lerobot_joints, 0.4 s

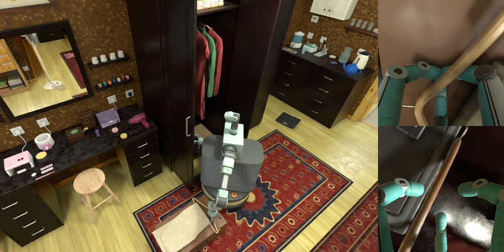R joints -17 7 13 96 -22 6 29, 460 -366 397, 98 -16 -7, 7 -1 100, 54, tips 0 -35 136, 30 18 136, -30 17 136. L joints 7 67 -85 94 -159 34 140, 109 440 180, -5 -2 -100, 5 100 -2, 0, tips 0 5 133, 5 -4 133, -5 -4 132. Torso joints 15. Camera 149 1477 2275, 14 -73 -67, -98 -18 0
{"right_j1.pos": -16.8, "right_j2.pos": 7.1, "right_j3.pos": 12.6, "right_j4.pos": 96.4, "right_j5.pos": -21.5, "right_j6.pos": 6.0, "right_j7.pos": 28.7, "right_grip.pos": 38, "right_thumb_x.pos": 0.0, "right_thumb_y.pos": -35.1, "right_thumb_z.pos": 136.0, "right_index_x.pos": 30.0, "right_index_y.pos": 17.8, "right_index_z.pos": 136.0, "right_middle_x.pos": -30.3, "right_middle_y.pos": 17.5, "right_middle_z.pos": 135.9, "left_j1.pos": 7.3, "left_j2.pos": 67.3, "left_j3.pos": -85.4, "left_j4.pos": 94.0, "left_j5.pos": -158.8, "left_j6.pos": 34.1, "left_j7.pos": 140.4, "left_grip.pos": 0, "left_thumb_x.pos": 0.0, "left_thumb_y.pos": 5.2, "left_thumb_z.pos": 132.7, "left_index_x.pos": 5.5, "left_index_y.pos": -3.7, "left_index_z.pos": 132.6, "left_middle_x.pos": -5.2, "left_middle_y.pos": -3.9, "left_middle_z.pos": 132.4, "t1.pos": 14.7}

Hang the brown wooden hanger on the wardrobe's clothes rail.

{"right_j1.pos": -13.5, "right_j2.pos": 7.5, "right_j3.pos": 12.3, "right_j4.pos": 93.3, "right_j5.pos": -21.6, "right_j6.pos": 6.2, "right_j7.pos": 28.5, "right_grip.pos": 38, "right_thumb_x.pos": 0.0, "right_thumb_y.pos": -35.1, "right_thumb_z.pos": 136.0, "right_index_x.pos": 29.9, "right_index_y.pos": 17.8, "right_index_z.pos": 136.1, "right_middle_x.pos": -30.2, "right_middle_y.pos": 17.4, "right_middle_z.pos": 136.0, "left_j1.pos": 7.3, "left_j2.pos": 67.4, "left_j3.pos": -85.4, "left_j4.pos": 94.1, "left_j5.pos": -158.7, "left_j6.pos": 34.1, "left_j7.pos": 140.3, "left_grip.pos": 10, "left_thumb_x.pos": 0.0, "left_thumb_y.pos": -10.8, "left_thumb_z.pos": 118.7, "left_index_x.pos": -15.5, "left_index_y.pos": 8.3, "left_index_z.pos": 111.6, "left_middle_x.pos": 15.8, "left_middle_y.pos": 9.2, "left_middle_z.pos": 111.4, "t1.pos": 14.7}
